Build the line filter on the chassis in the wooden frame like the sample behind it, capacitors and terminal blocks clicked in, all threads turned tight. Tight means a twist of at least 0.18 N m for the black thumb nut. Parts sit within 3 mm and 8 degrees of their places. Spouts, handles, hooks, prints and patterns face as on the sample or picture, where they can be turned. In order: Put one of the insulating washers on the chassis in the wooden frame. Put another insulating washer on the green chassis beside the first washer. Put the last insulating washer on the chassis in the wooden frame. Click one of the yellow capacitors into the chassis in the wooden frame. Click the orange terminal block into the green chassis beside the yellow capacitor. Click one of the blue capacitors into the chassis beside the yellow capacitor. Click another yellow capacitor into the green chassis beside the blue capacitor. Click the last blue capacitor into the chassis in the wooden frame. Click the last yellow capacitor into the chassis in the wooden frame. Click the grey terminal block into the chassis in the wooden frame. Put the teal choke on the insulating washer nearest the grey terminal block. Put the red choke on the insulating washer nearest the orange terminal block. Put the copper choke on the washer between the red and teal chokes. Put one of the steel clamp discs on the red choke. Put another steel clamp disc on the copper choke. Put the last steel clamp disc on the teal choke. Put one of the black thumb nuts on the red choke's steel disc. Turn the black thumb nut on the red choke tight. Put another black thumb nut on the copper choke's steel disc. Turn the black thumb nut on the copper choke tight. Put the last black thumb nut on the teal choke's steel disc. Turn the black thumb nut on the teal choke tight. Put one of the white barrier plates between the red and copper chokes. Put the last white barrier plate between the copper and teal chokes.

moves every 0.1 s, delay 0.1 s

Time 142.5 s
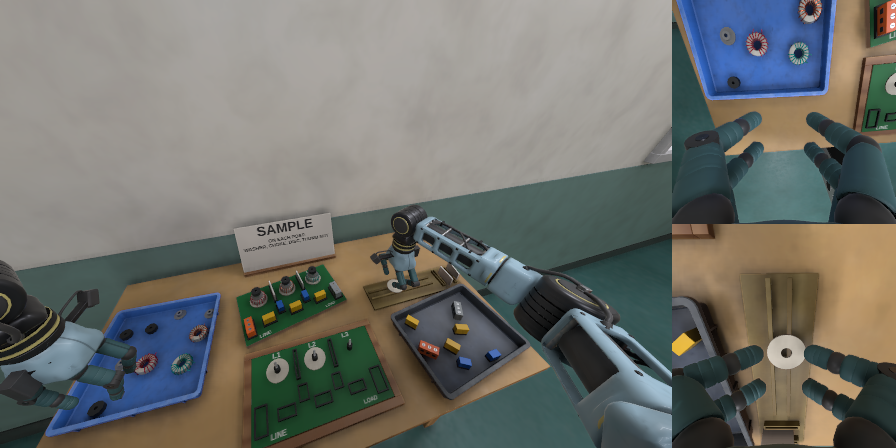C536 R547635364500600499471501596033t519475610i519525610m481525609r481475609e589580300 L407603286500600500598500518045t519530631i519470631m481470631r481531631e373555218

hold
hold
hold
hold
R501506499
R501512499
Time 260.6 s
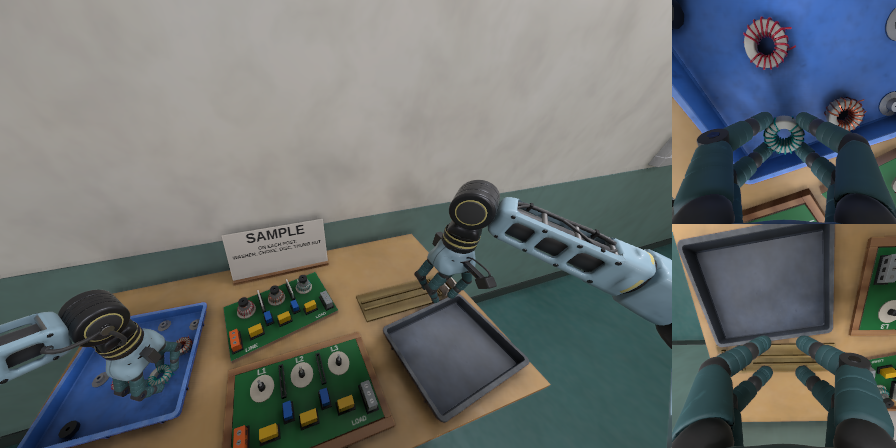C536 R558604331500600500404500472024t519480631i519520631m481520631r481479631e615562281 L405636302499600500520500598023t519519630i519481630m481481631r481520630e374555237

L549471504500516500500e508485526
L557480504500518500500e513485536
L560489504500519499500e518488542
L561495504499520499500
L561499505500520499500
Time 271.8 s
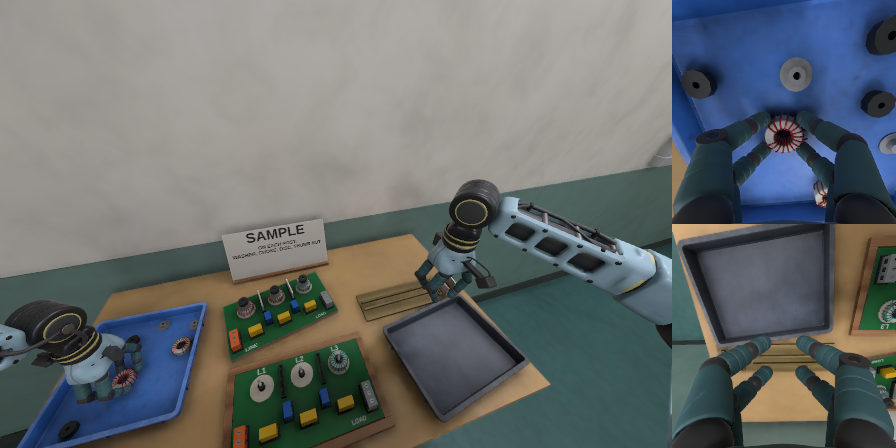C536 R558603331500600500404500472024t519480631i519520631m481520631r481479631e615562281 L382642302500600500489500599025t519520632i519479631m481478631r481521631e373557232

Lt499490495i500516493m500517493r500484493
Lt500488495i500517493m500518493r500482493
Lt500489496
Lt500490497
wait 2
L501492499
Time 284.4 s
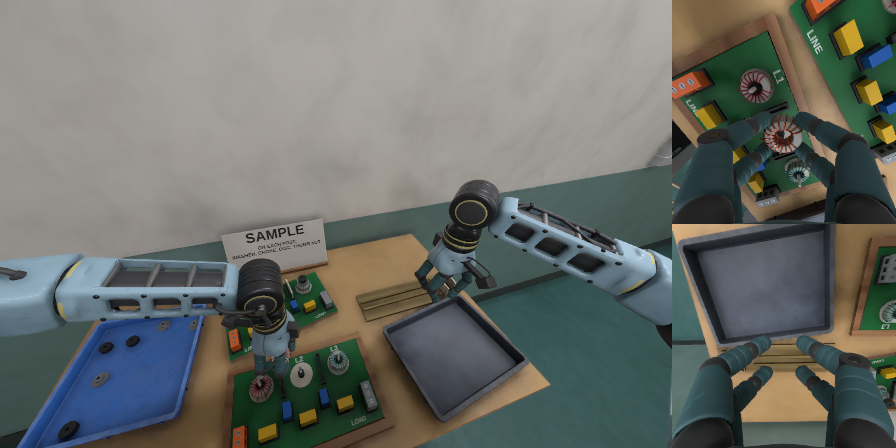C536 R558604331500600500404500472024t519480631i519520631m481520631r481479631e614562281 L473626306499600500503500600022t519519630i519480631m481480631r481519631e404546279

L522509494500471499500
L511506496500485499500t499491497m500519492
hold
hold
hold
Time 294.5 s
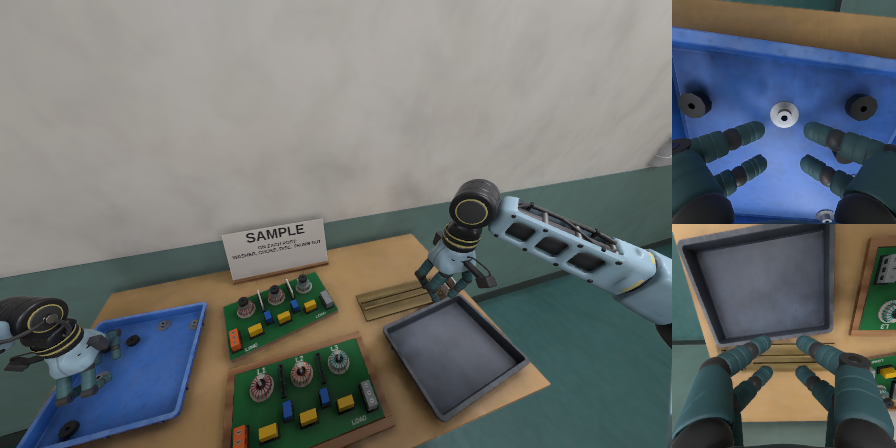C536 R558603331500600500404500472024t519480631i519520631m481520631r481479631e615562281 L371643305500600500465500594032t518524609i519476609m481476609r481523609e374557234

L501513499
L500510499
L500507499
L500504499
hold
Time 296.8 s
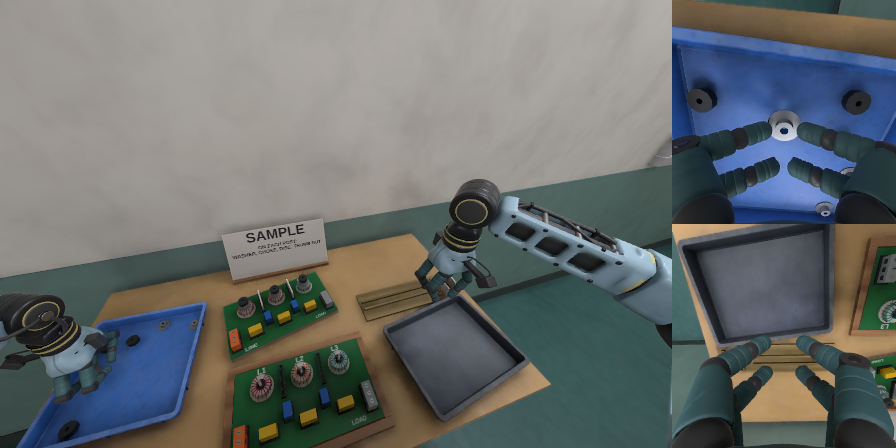C536 R558603331500600500404500472024t519480631i519520631m481520631r481479631e615562281 L373638304500600501465499594020t518518608i519482609m481489605r481511605e374557232

L542480497
L553489496
L560495496e502495511
L564499496e503493517
L565500496
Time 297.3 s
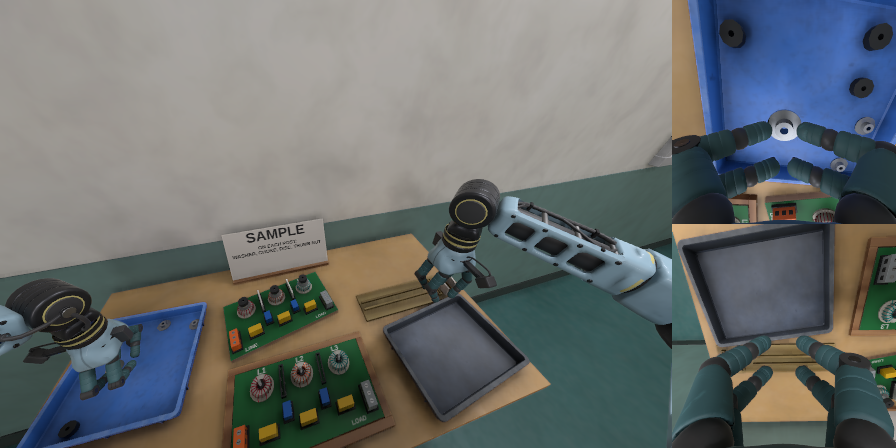C536 R558603331500600500404500472024t519480631i519520631m481520631r481479631e615563281 L393631303499600500465499594020t518518608i519482609m481489605r481511605e373556231

L566500495
L566500494
L566500495
L565500495
L565500495e518493543
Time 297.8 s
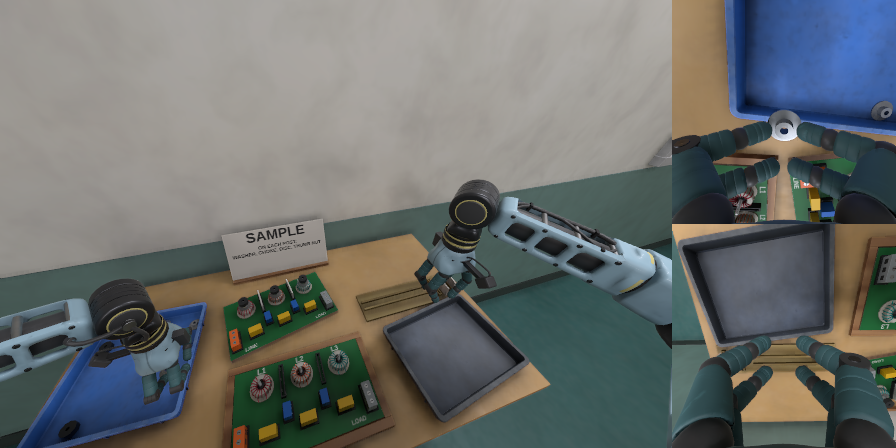C536 R558603331500600500404500472024t519480631i519520631m481520631r481479631e615562281 L421631302499600500465499594020t518518608i519482609m481489605r481511605e376553243

L566500495
L566500495t500496499i500507495
L565501495
L562503495
L556506496e535502540
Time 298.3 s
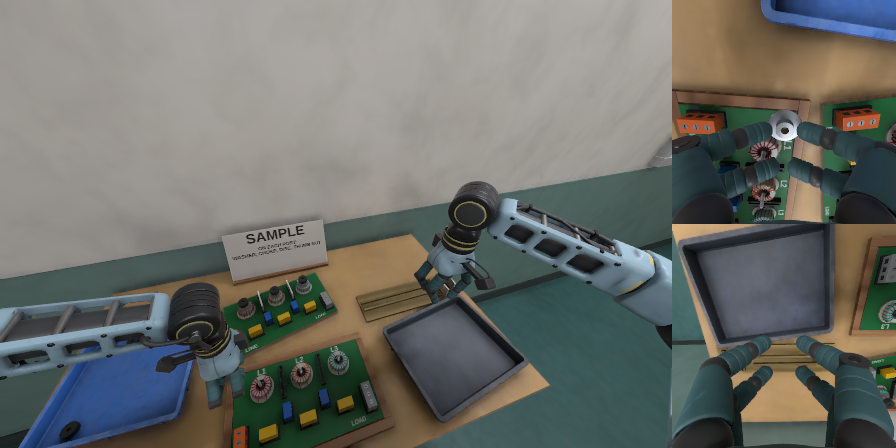C536 R558604331500600500404500472024t519480631i519520631m481520631r481479631e615563281 L450632300499600500465499594019t519518609i519483608m481489605r481511605e386552262

L543507496
L529507497
L515505498
hold
hold
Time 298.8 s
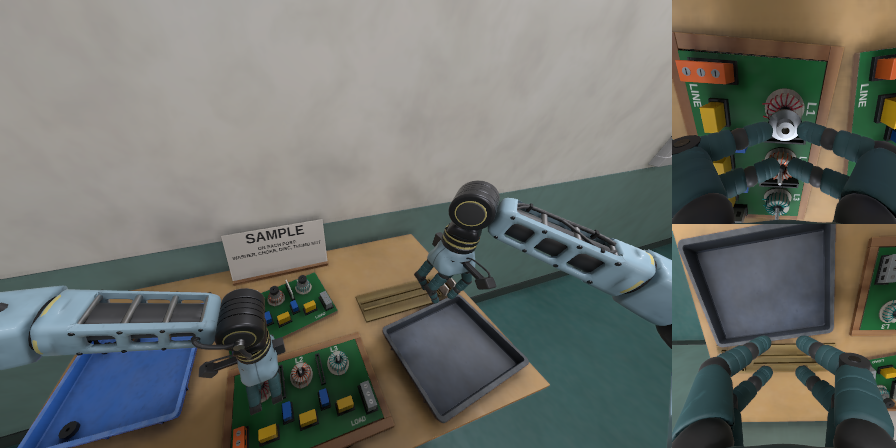C536 R558604331500600500404500472024t519480631i519520631m481520631r481479631e614562281 L465634299499600500465500594019t519518609i519483608m481489605r481511605e397553274

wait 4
L499500499
Lt500495497i500506497
hold
hold
L499502498
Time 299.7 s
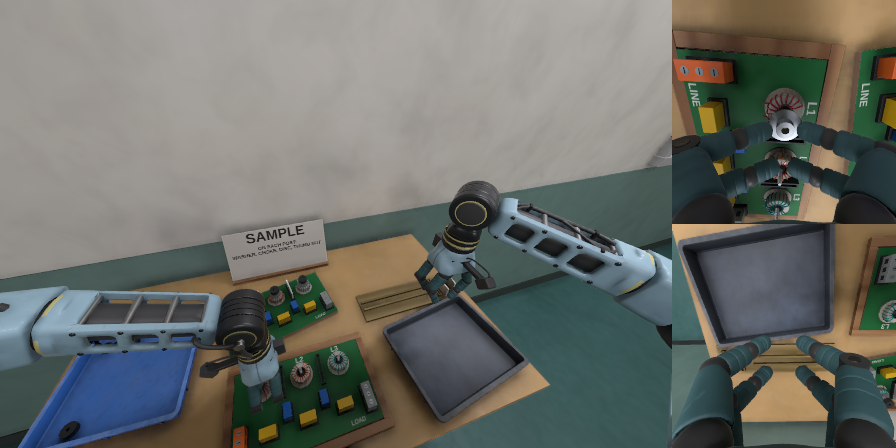C536 R558604331500600500404500472024t519480631i519520631m481520631r481479631e615563281 L465635299500600500465500594019t519518609i519483608m481489605r481511605e397553274

L499505498
L499509499
L499512499500501500500
L500513499
L500511499
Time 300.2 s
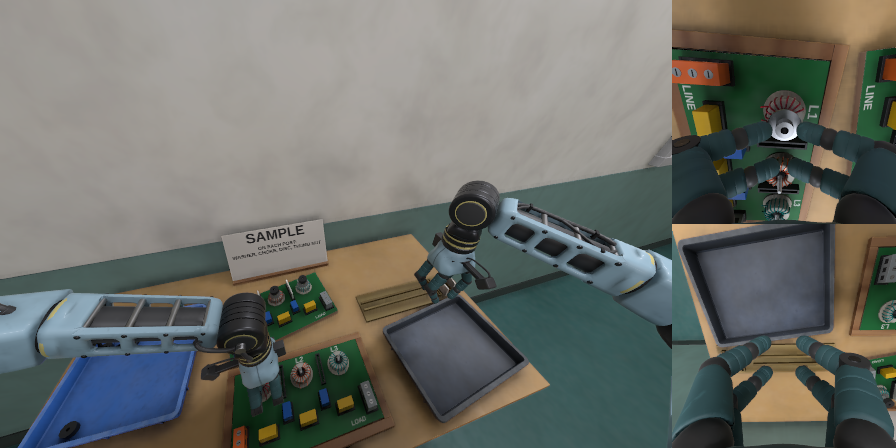C536 R558604331500600500404500472024t519480631i519520631m481520631r481479631e615563281 L464638299500600500466500594019t519518609i519483608m481489605r481511605e397555275

L500508499
L499505499
L499503499
hold
hold
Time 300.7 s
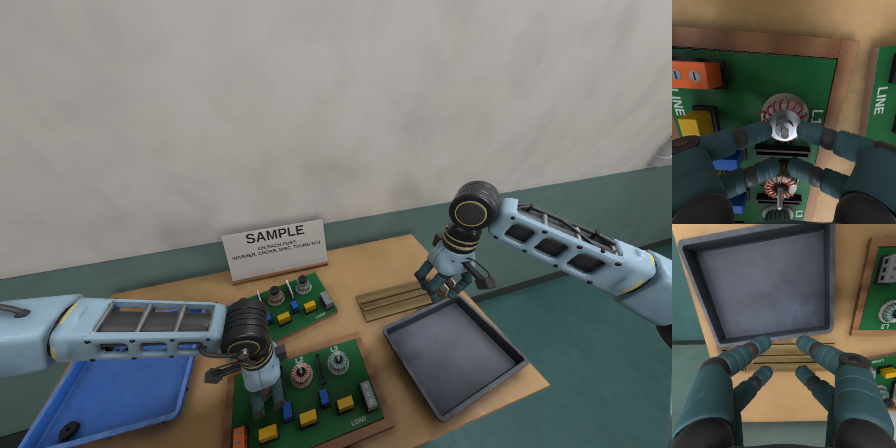C536 R558604331500600500404500472024t519480631i519520631m481520631r481479631e615563281 L465641299500600500466500594019t519518609i519482608m481489605r481511605e398556275

Lt500498499i500503498
Lt500500501i500500501
Lt500502500i500498500m500498500r500502500
Lt500505500i500495500m500495500r500505500
hold
Lm500497500r500503500
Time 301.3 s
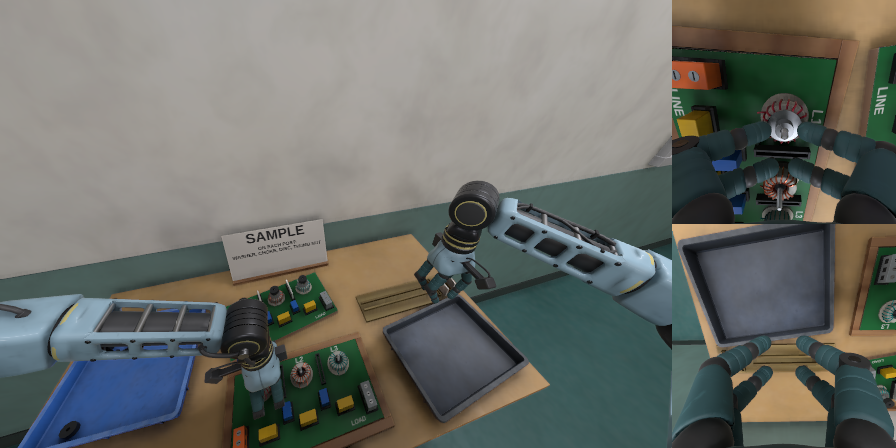C536 R558604331500600500404500472024t519480631i519520631m481520631r481479631e615563281 L464641299500600500466500594022t519519608i519481608m481487605r481513605e398557275

hold
Lt500502501i500501500
Lt500504501i500499500m500495502r500506502
Lm500494503r500507503
Lm500494503
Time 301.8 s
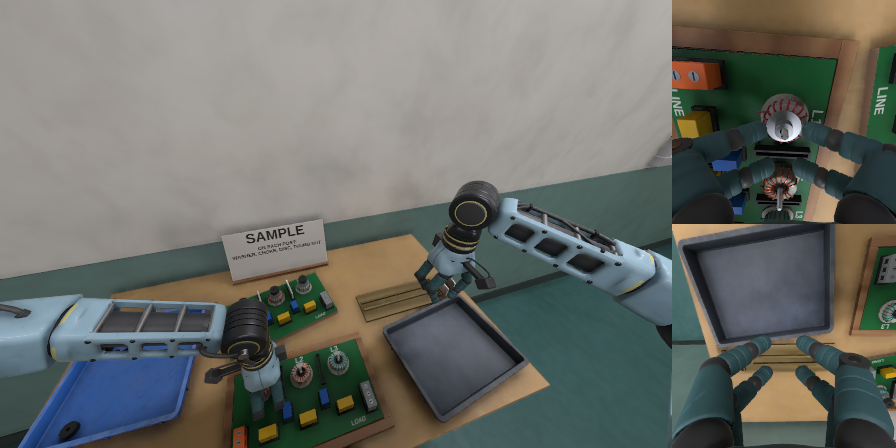C536 R558604331500600500404500472024t519480631i519520631m481520631r481479631e615563281 L464641299500600500466500594029t518523608i519478608m481483606r481516606e398557275

Lt500500501i500499501m500496502r500504502
L500497499t500499500
L500493498
L500486499
L499478499
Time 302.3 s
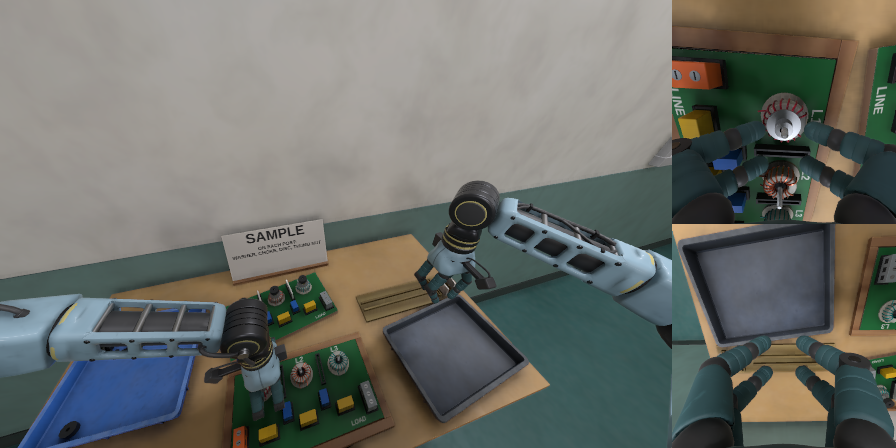C536 R558604331500600500404500472024t519480631i519520631m481520631r481479631e615563281 L465640299500600500466500594032t519524609i519476609m481477609r481523609e398556275

L496475500500501500500m500499500
L491478502500505500500
L479486507500511500500
L465493513500519500500
L452498518500526500500
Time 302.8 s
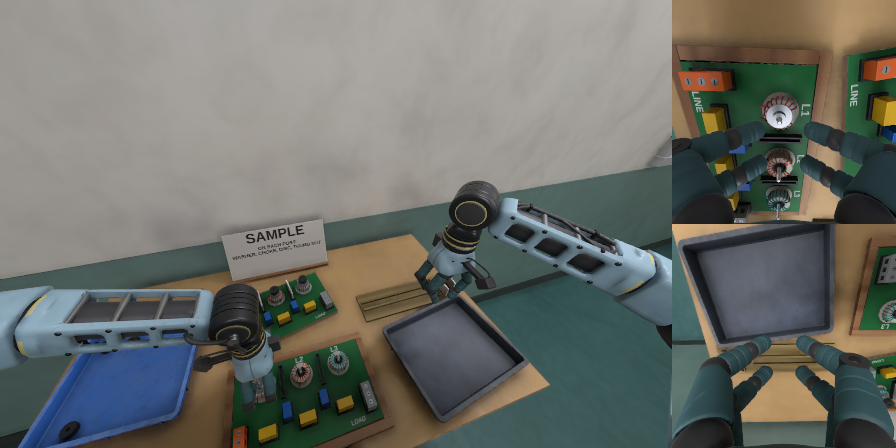C536 R558604331500600500404500472024t519480631i519520631m481520631r481479631e614563281 L461632300500600500472500596032t519524609i519476609m481477609r481523609e394552272

L443499521500531500500e475498471
L438500522500533500500e478499471
L437500522500534501500e481498473
L437500523501534501500
L437499523501535501500
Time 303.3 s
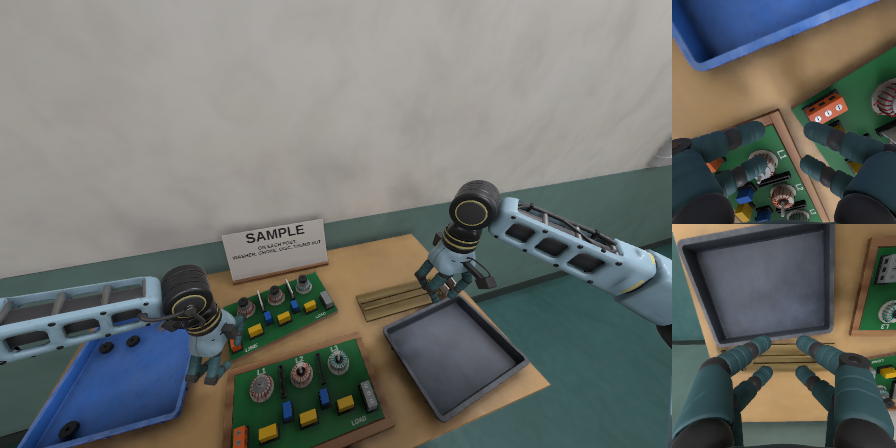C536 R558603331500600500404500472024t519480631i519520631m481520631r481479631e615562281 L438631309501600500516500599032t519524609i519476609m481476609r481523609e384551260

L437499523501535501500
L437500523500535501500
L437502523500535501500
L437506523500534501500
L439512523501533501500
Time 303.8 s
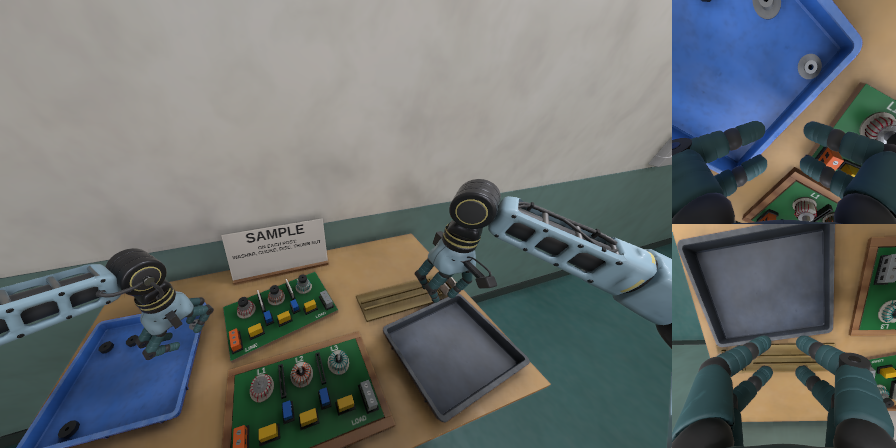C536 R558603331500600500404500472024t519480631i519520631m481520631r481479631e615562281 L410631320501600499564500577032t519524609i519476609m481476609r481523609e380553253

L443520522501532501500
L453523518501527501500
L466520513501520501500
L480513508501512501500
L491506503
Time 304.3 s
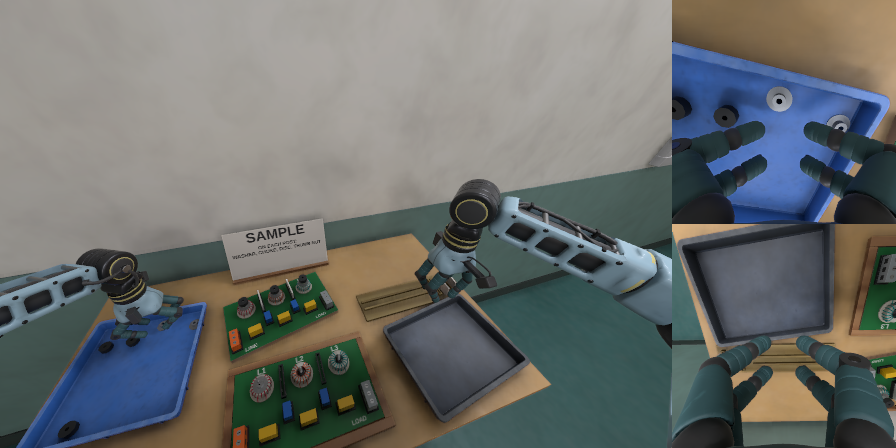C536 R558603331500600500404500472024t519480631i519520631m481520631r481479631e615562281 L387638329501600499591500542032t519524609i519476609m481476609r481523609e382558257

hold
hold
hold
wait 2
L501499500
L502499500
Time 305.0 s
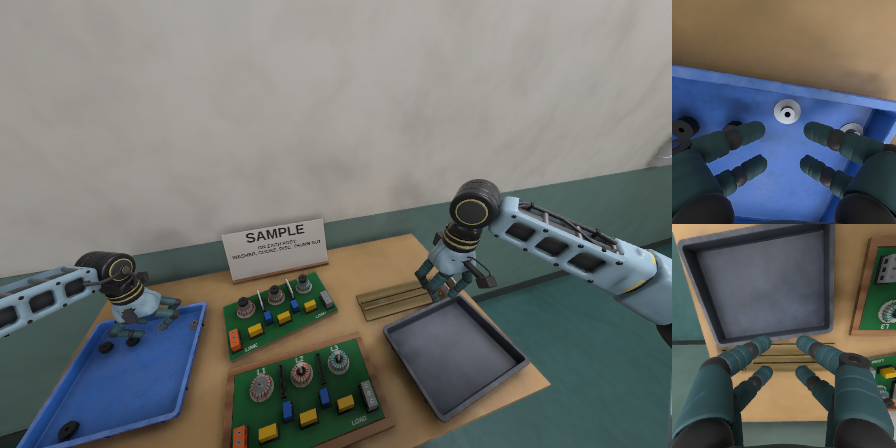C536 R558603331500600500404500472024t519480631i519520631m481520631r481479631e615562281 L384640330500600500593500538032t519524609i519476609m481476609r481523609e383559258

hold
hold
hold
L501506499e503500505
L501513499
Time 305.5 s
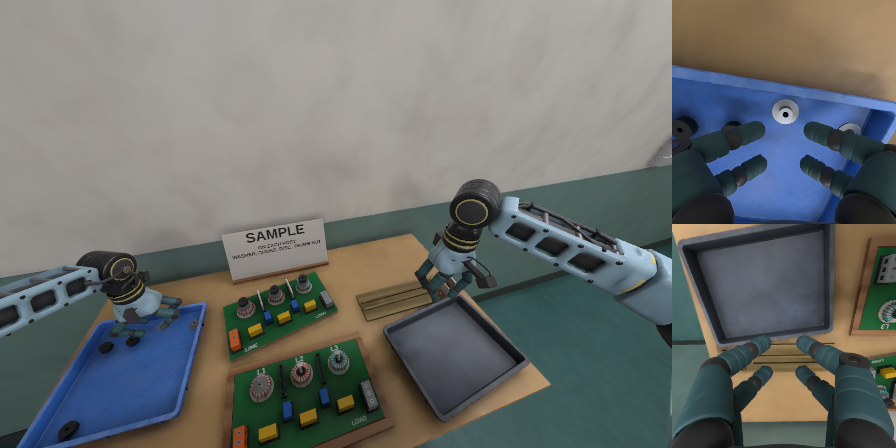C536 R558603331500600500404500472024t519480631i519520631m481520631r481479631e615562281 L385640330500600500593500538032t519524609i519476609m481476609r481523609e383559258

L501517499
L501517499
L501513500
L500510499
L500507499
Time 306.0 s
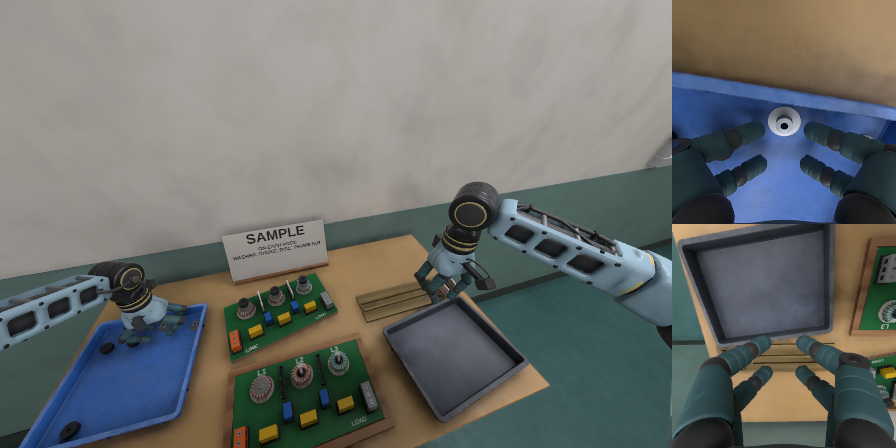C536 R558604331500600500404500472024t519480631i519520631m481520631r481479631e615563281 L385648330500600500593500538032t519524609i519476609m481476609r481523609e384562260

L501504499
L501502499
hold
hold
Lt500489500i500511500m500511500r500490500
Lt500499499i500502499m500502499r500498499
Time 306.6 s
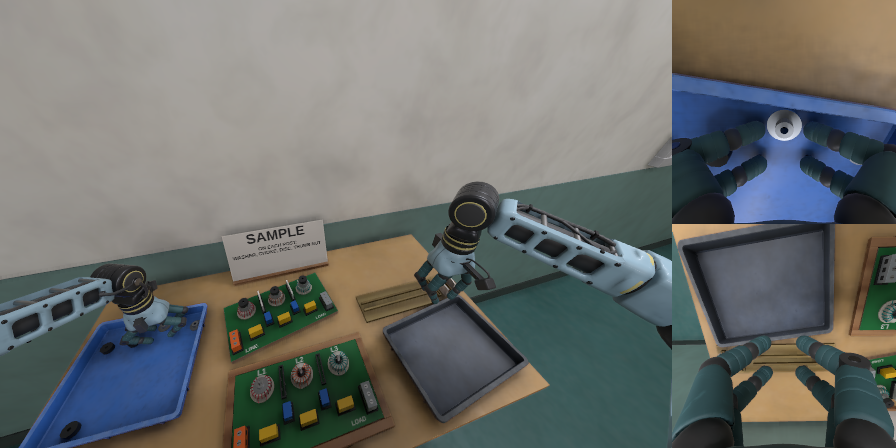C536 R558604331500600500404500472024t519480631i519520631m481520631r481479631e615563281 L385650331500600500593500538031t519524609i519477609m481476609r481523609e385563261

Lt500497499i500505498m500505498r500495498
Lt500496497i500507496m500507496r500493496
hold
hold
Lt500496499m500502500r500498500
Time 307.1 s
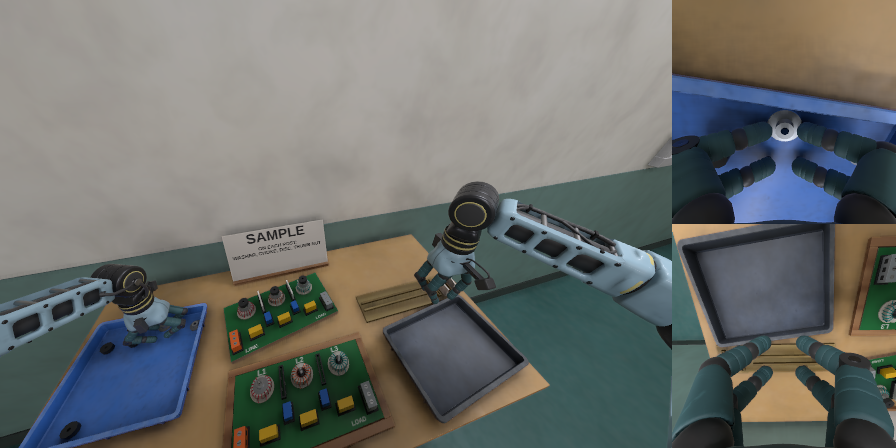C536 R558604331500600500404500472024t519480631i519520631m481520631r481479631e615563281 L385650330500600500593500538020t519518608i519483608m481486606r481514606e385563260

Li500507497
Lt500495498r500499500
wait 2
L500496499
L501490499
L505479497
L513469495
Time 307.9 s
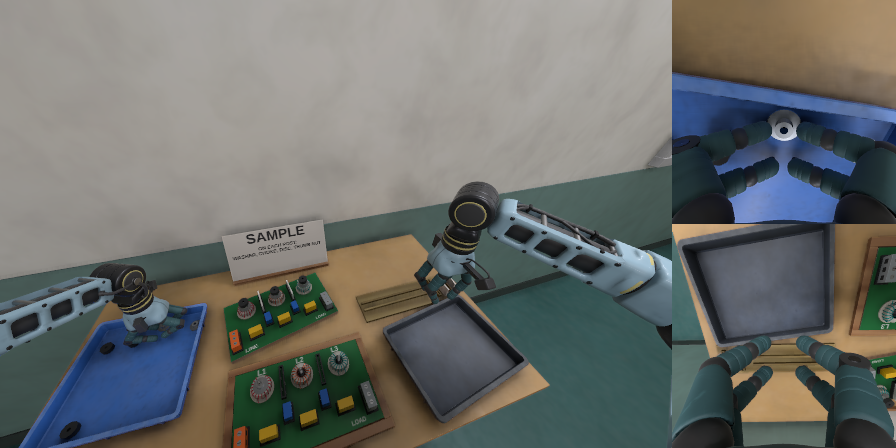C536 R558604331500600500404500472024t519480631i519520631m481520631r481479631e615563281 L385649330500600500593500538019t519518608i519482609m481488606r481511605e385562260

L526463491
L539462487
L549469483
L556478481e499488497
L560488480e502490502
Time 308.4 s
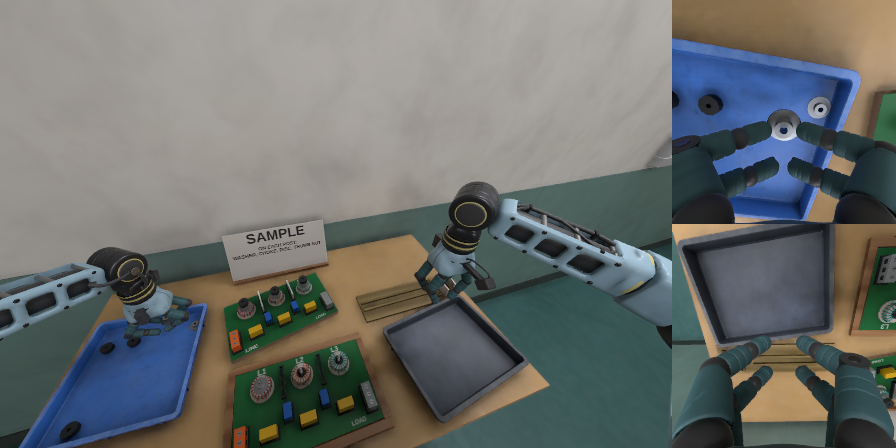C536 R558604331500600500404500472024t519480631i519520631m481520631r481479631e615563281 L397634327499600501593500538019t519518608i519482609m481488606r481511605e381556255

L561495480
L562499480
L562500480
L562500479
L561500479
